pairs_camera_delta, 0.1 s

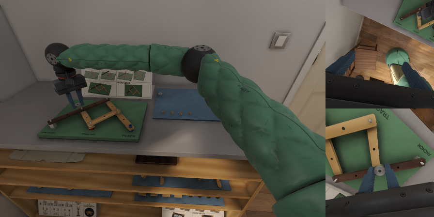R -376 -20 672, 0 83 56, -69 40 -60, 25. L -587 -209 263, -1 83 56, 99 -6 10, 110. Base. Head -6 34. Camera 466, 1 -82 -57

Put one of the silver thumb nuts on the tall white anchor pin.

R: position x=-52 y=+17 z=-24 rotation rx=+0.5 ry=-8.1 rz=-5.0 grip=-24 | L: position x=+0 y=+0 z=+0 rotation rx=+0.0 ry=+0.0 rz=-0.1
